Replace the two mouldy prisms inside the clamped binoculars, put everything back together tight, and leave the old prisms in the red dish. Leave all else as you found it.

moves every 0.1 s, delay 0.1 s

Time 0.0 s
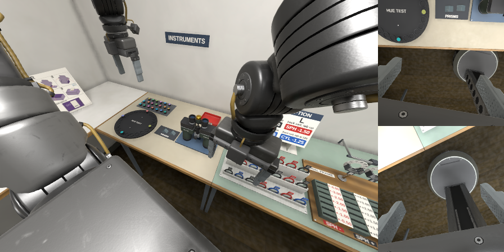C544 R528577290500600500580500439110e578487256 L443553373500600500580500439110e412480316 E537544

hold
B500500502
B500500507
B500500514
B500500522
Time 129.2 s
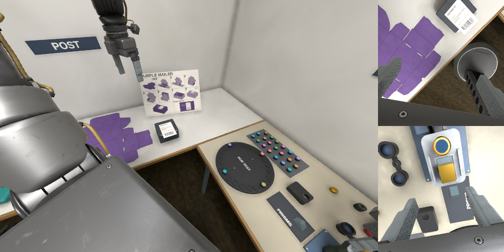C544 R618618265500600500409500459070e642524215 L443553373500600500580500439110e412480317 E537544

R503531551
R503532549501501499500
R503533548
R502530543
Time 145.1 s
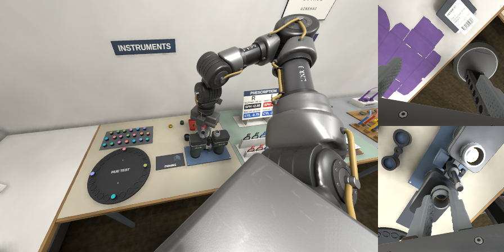C544 R516610349500600500572500431024e573520359 L347553209500600500578500563110e394480165 E461544

R500501500500563500500e501499500
R500501500500563500500
R501501500500564500500e500498499
R501501500500564500500
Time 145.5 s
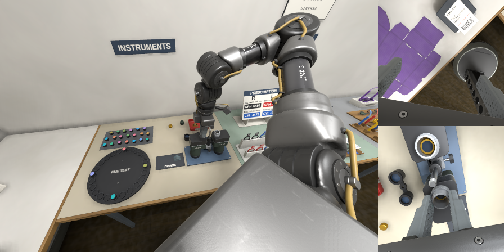C544 R516610349500600500494500400024e573520359 L347553209500600500578500563110e394480165 E461544

R501501499500563500500
R500501499500562500500e499498500
R500501499499563500500
R500501499499563500500
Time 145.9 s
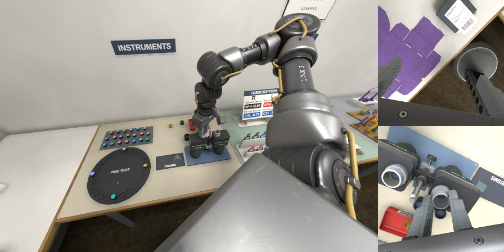C544 R516610349500600500419500441024e572520358 L346553209500600500578500563110e394480165 E461544

R500501499500563500500e500500500
R500501499500563500500
R500501499499563500500e500498499
R500501499499563500500
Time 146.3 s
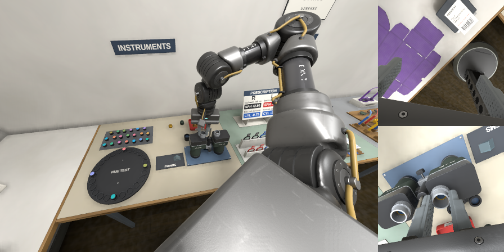C544 R516610349500600500403500525024e573519358 L347553209500600500578500563110e394480165 E461544

R500501499500562500500
R500501499500562500500e500499500
R500501499499563500500
R500501499500562500500
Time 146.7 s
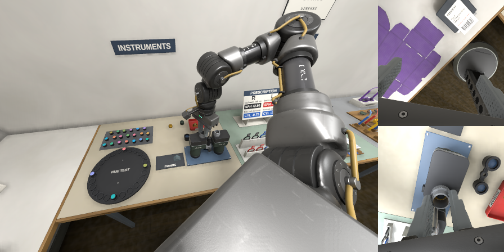C544 R516610349500600500457500590024e572519358 L346553209500600500578500563110e394480165 E461544

R500501499500562500500e500499500
R500501499499562500500
R500501499500563500500
R500501500500559500500e500499500
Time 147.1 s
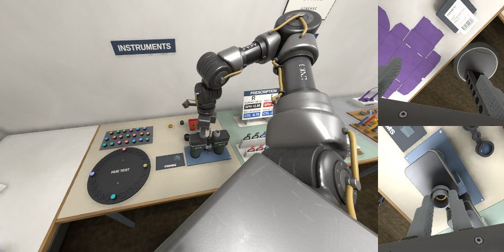C544 R516611349500600500541500591024e572519358 L347553209500600500578500563110e394480165 E461544

R500501500500539501500
R500501500500516500500
hold
hold
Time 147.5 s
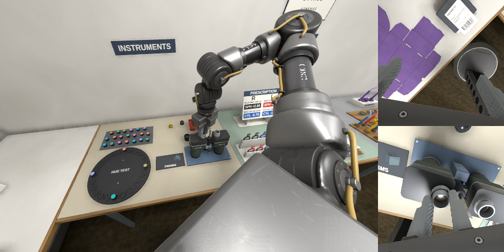C544 R516611349500600500577500564024e572518358 L347553209500600500578500563110e394480165 E461544

R500501500500500500510
R500501500500499500509
hold
hold
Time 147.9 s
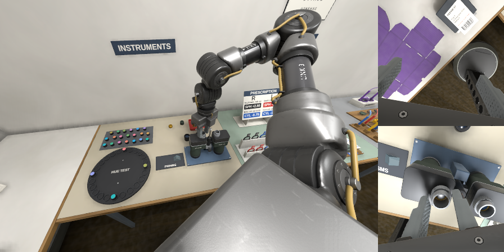C544 R516611349500600500577500564034e572519358 L347553209500600500578500563110e394480165 E461544

R500499500500496500500
R500497500500476500500
R500495500500453500500
R500498500500439500500e502499499
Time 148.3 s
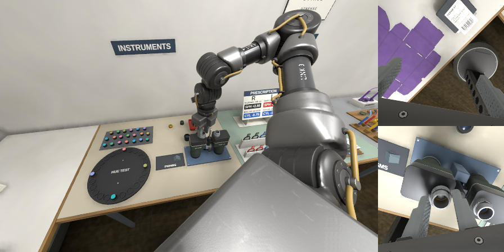C544 R516610349500600500561500579033e572519358 L347553209500600500578500563110e394480165 E461544

R500501500500436500500
R500501500500436500500e500500500
R500498500500436500500
R500495500500435500500e502497499
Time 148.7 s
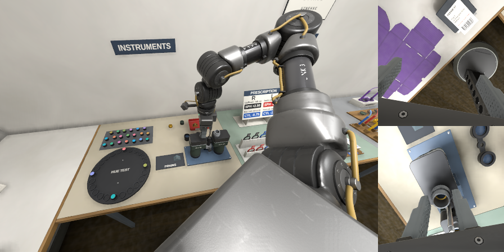C544 R516610349500600500478500597033e573519358 L346553209500600500578500563110e394480165 E461544

R500494499500436500500e502496498
R500495500500436500500e500496498
R500498500500437500500e501500500
R500500500500436500500
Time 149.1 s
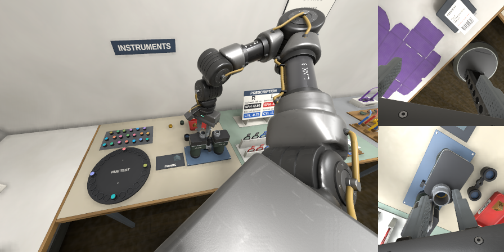C544 R516608349500600500410500544033e573518357 L347553209500600500578500563110e394480165 E461544

R500501500500436500500
R501500500500436500500e500500500
R500499500500436500500
R500500499500436501500
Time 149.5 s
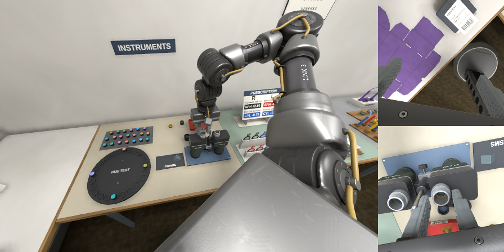C544 R516608349500600500410500457033e573518358 L347553209500600500578500563110e394480165 E461544

R500501500500436501500e501500499
R500504500500437500500
R500506500501436500500
R500505500500435500500
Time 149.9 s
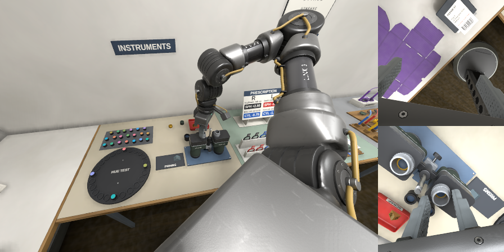C544 R516609349500600500477500403033e573519358 L346553209500600500578500563110e394480165 E461544

R500501500500437500500e502501501
R500499500500436500500
R500499500500438500500e500499500
R500502500500443500500
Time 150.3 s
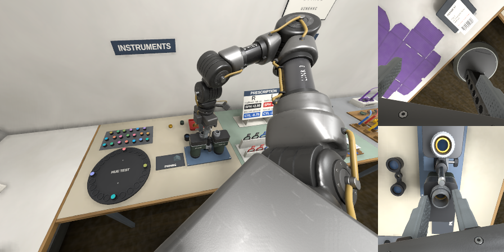C544 R516610349500600500562500421033e573520358 L346553209500600500578500563110e394480165 E461544

R500503500500452500467
R500503500500471500500
R500501500500488500500e500499500
hold
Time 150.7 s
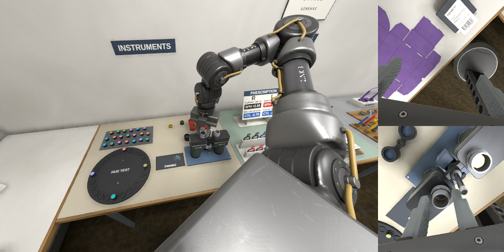C544 R516611349500600500594500465025e573521359 L347553209500600500578500563110e394480165 E461544

hold
hold
R500500500500505500500
R500500500500525500500
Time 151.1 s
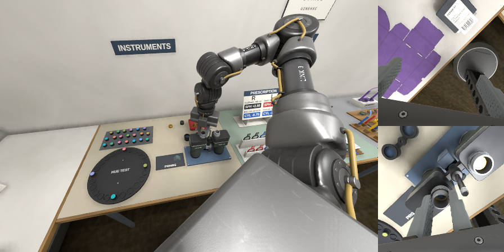C544 R516611349500600500594500466024e573521359 L347553209500600500578500563110e394480165 E461544

R500501500500547500500e501499500
R500501500500559500500
R500501500500561500500e501499500
R500501500500563500500
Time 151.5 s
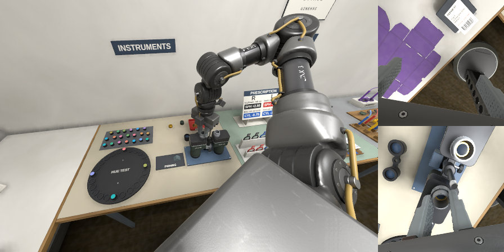C544 R516611349500600500555500417024e573521359 L347553209500600500578500563110e394480165 E461544

R500501500500563500500e500499500
R500501500500563500500
R500501500500563500500e500498499
R500501499500563500500
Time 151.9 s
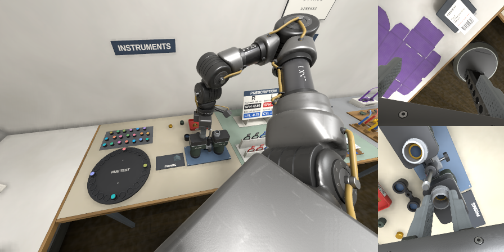C544 R516611349500600500471500404024e573520359 L347553209500600500578500563110e394480165 E461544

R500501499500562500500
R500501499500563500500e499498500
R500501499500562500500
R500501499500562500500
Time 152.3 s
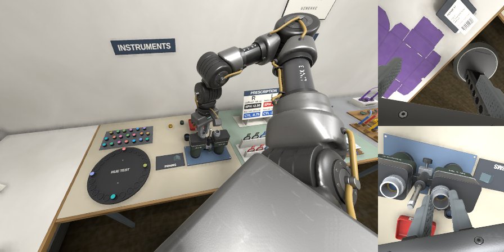C544 R516611349500600500408500461024e572520358 L346553209500600500578500563110e394480165 E461544

R500501499499562500500e501500500
R500501499499563500500
R500501499500563500500
R500501499500562500500e500499500
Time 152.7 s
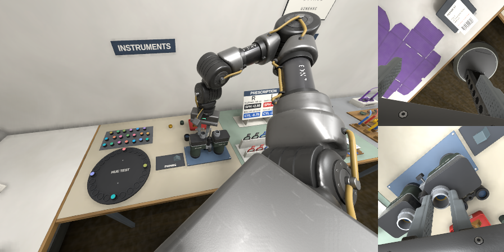C544 R516611349500600500411500545024e572520358 L347553209500600500578500563110e394480165 E461544

R500501499499562500500
R500501499499563500500
R500501499500562500500e500499500
R500501499500562500500
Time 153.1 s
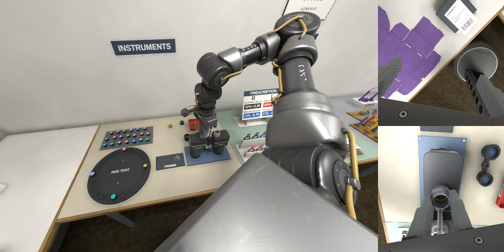C544 R516611349500600500477500597024e572519358 L347553209500600500578500563110e394480165 E461544

R500501499499563500500
R500501500499562500500e500499499
R500501500500559500500
R500501500500539500500
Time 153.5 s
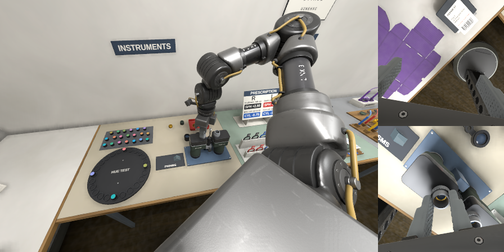C544 R516611349500600500559500581024e572518358 L346553209500600500578500563110e394480165 E461544

hold
hold
hold
R500501500500500500510
R500501500500500500509
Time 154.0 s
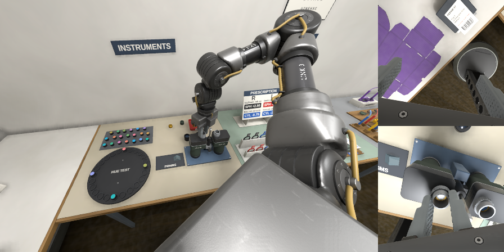C544 R516611349500600500577500564024e572519358 L346553209500600500578500563110e394480165 E461544

hold
hold
R500498500500486500500
R500495500500463500500
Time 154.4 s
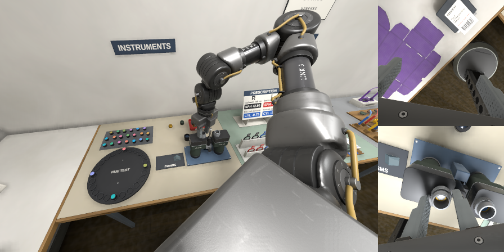C544 R516611349500600500576500565034e572519358 L347553209500600500578500563110e394480165 E461544

R500496500500444500500e502498499
R500499500500437500500e501499500
R500501500500436500500
R500500500500436500500e501500500
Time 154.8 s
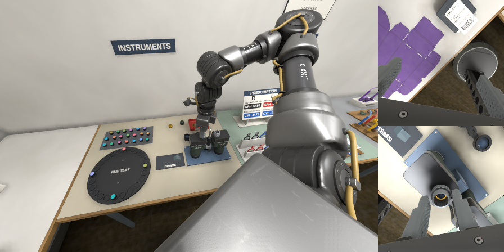C544 R516610349500600500511500599033e572519358 L347553209500600500578500563110e394480165 E461544

R500497500500436500500
R500493500500436500500
R500493499500436500500e502496498
R500496500500437500500e501497499
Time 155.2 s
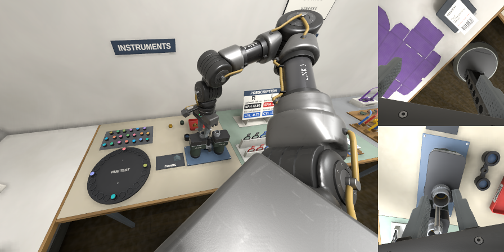C544 R516608349500600500429500571033e573518358 L347553209500600500578500563110e394480165 E461544

R500499500500436500500e500499500
R500500500500436500500
R501501500500436500500e500500500
R501500500500436500500
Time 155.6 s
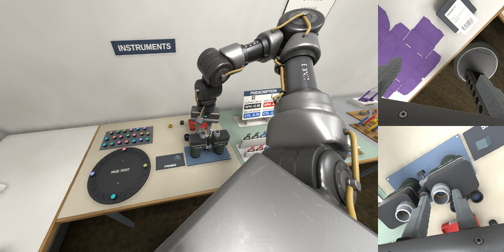C544 R516608349500600500401500489033e573518358 L347553209500600500578500563110e394480165 E461544

R500500500500436501500
R500500500500436501500e501501500
R500503500500436500500
R500506500501435500500
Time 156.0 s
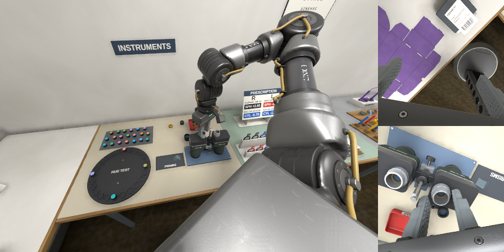C544 R516608349500600500446500416033e573519358 L347553209500600500578500563110e394480165 E461544

R500507500500436500500e499505502
R500503500500437501500e499501499
R500499500500437500500
R500499500500436500500
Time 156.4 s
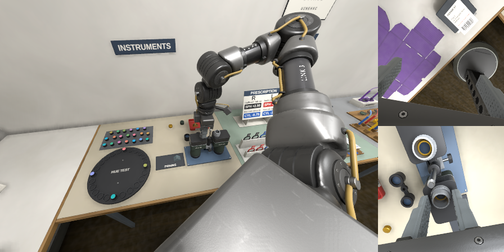C544 R516610349500600500532500405033e573519358 L347553209500600500578500563110e394480165 E461544

R500501500500440500500
R500503500500447501500e500502500
R500503500500461500467
R500502500500480500500
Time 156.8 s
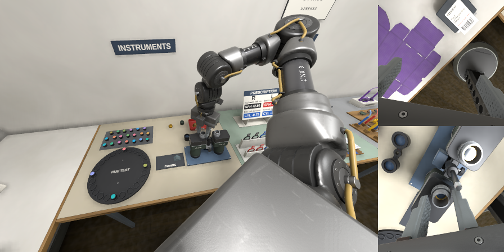C544 R516611349500600500590500457033e573521359 L347553209500600500578500563110e394480165 E461544

hold
hold
hold
hold
R500500500500513500500
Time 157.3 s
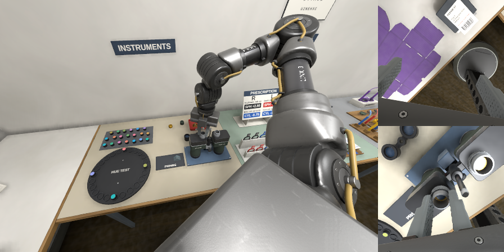C544 R516611349500600500594500466024e573521359 L347553209500600500578500563110e394480165 E461544

R500501500500536500500
R500501500500555500500e500499500
R500501500500561500500
R500501500500562500500
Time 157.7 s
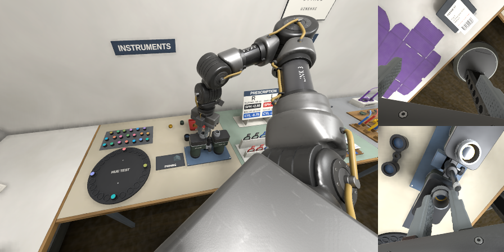C544 R516611349500600500563500423024e573521359 L347553209500600500578500563110e394480165 E461544

R500501500500562500500e499498499
R500501500500563500500
R500501499500563500500
R500501499500563500500e500500500
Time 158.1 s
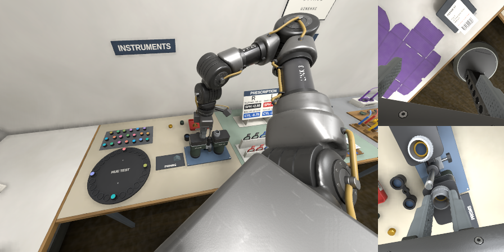C544 R516611349500600500482500402024e573520359 L347553209500600500578500563110e394480165 E461544

R500501499499562500500
R500501499499562500500
R500501499500563500500e499498500
R500501499500562500500
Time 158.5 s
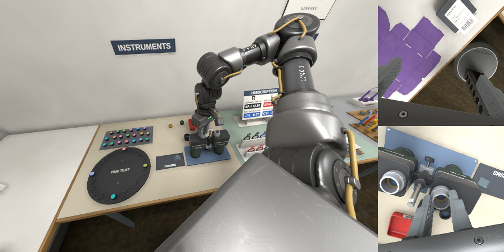C544 R516611349500600500413500451024e572520359 L346553209500600500578500563110e394480165 E461544

R500501499499562500500
R500501499499563500500e501500500
R500501499499563500500
R500501499500563500500
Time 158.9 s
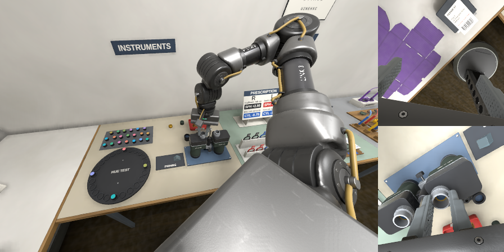C544 R516611349500600500406500535024e572520358 L347553209500600500578500563110e394480165 E461544

R500501499500563500500e500499500
R500501499499563500500
R500501499499563500500
R500501499500562500500e500499500
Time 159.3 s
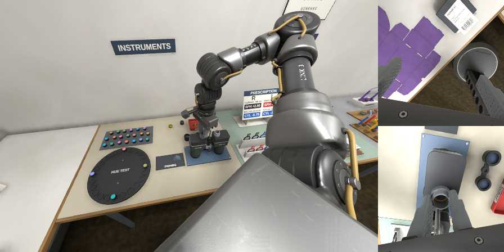C544 R516611349500600500467500594024e572520358 L347553209500600500578500563110e394480165 E461544

R500501499500562500500
R500501499499562500500e500498499
R500501500499563500500
R500501499500550500500
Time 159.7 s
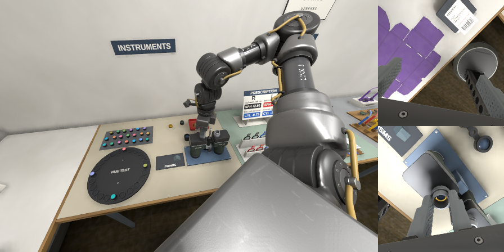C544 R516611349500600500551500586024e572519358 L346553209500600500578500563110e394480165 E461544

R500501499500526500500
hold
hold
hold
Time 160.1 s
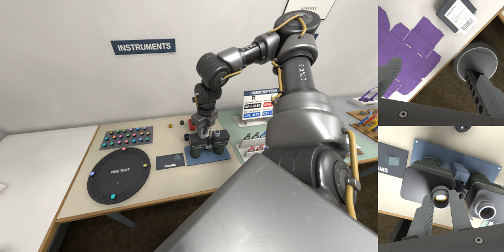C544 R516611349500600500577500564024e572519358 L346553209500600500578500563110e394480165 E461544

R500501500499500500510
R500501500500500500509
hold
hold
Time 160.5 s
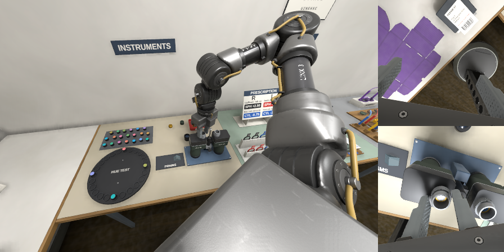C544 R516611349500600500577500564033e572519358 L347553209500600500578500563110e394480165 E461544

R500498500500486500500
R500495500500463500500e501495498
R500495500500444500500e502496498
R500499499500437500500e501500500
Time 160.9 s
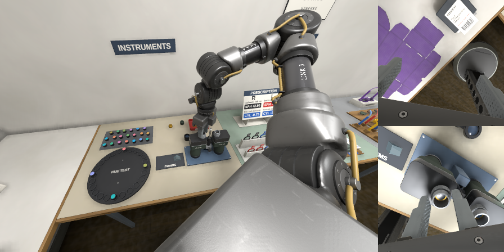C544 R516610349500600501543500590033e572518358 L347553209500600500578500563110e394480165 E461544

R500501499500436500500
R500500500500436500500e500499500
R500496501500436500500
R500493500500437500500
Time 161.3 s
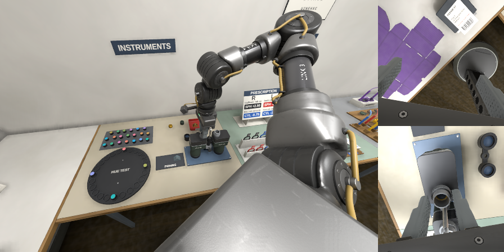C544 R516610349500600500456500590033e572518358 L347553209500600500578500563110e394480165 E461544

R500493500500436500500e503499499
R500496500500436500500e501497499
R501499500500436500500e500498499
R500500500500437500500
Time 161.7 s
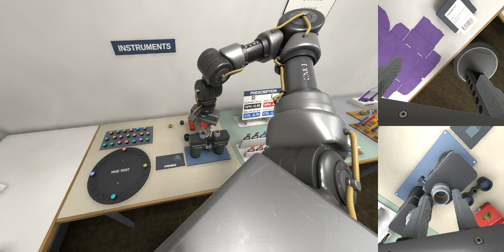C544 R516608349500600500403500522033e573518358 L347553209500600500578500563110e394480165 E461544

R500500500500436500500
R500500500500436500500e500500500
R500500500500435500500
R500500500500436501500
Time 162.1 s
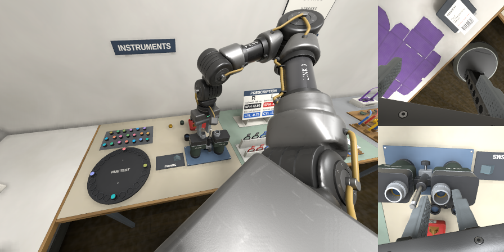C544 R516608349500600500422500438033e573518358 L346553209500600500578500563110e394480165 E461544

R500503500500436501500e501502501
R500507500500436501500
R500507500501435500500
R501504500501436500500e499503501
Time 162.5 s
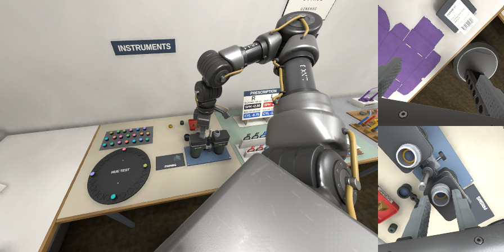C544 R516610349500600500499500400033e573520359 L347553209500600500578500563110e394480165 E461544

R500500500500436500500e500500500
R500499500500436500500
R500500499500439500500e499500500
R500503500500446500500
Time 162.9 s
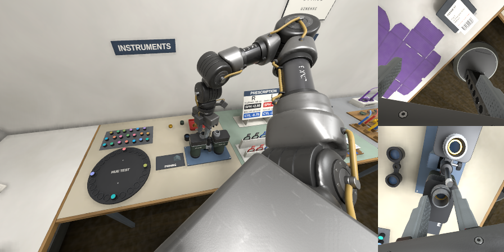C544 R516610349500600500576500435033e573520359 L347553209500600500578500563110e394480165 E461544

R500504500500461500467
R500502500500481500500
hold
R500500500
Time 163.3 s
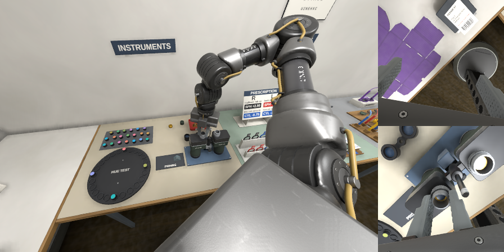C544 R516611349500600500594500466024e573521359 L347553209500600500578500563110e394480165 E461544

R500500500500513500500
R500500500500536500500e500499500
R500501500500555500500
R500501500500562500500e499497499
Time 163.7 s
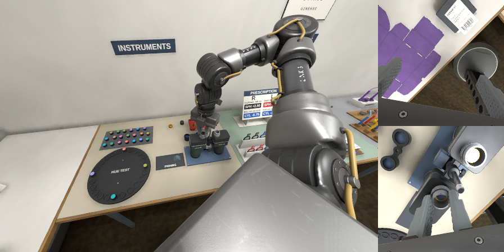C544 R516611349500600500572500430024e572521359 L347553209500600500578500563110e394480165 E461544

R500501500500563500500
R501501500500563500500
R501501500500562500500e501500500
R501501500500562500500
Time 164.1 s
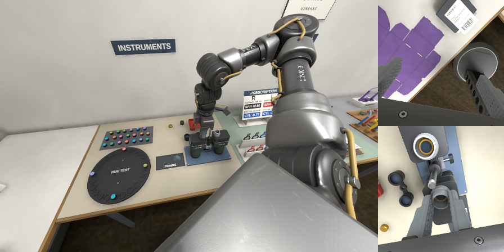C544 R516611349500600500492500400024e573521359 L347553209500600500578500563110e394480165 E461544

R501501499500562500500
R501501499500563500500e500499500
R500501499499562500500
R500501499499562500500
